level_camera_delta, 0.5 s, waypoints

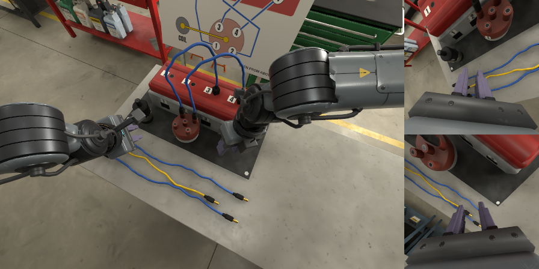R 72 468 187, -21 98 -2, 93 20 30, 33. L -199 471 234, 9 85 51, 39 44 -80, 20. Base. Head -10 64. Camera 635, 0 90 44, 100 0 0

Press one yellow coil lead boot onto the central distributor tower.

R470524428474457485489 L425529507482535551504 B500500500 E499500
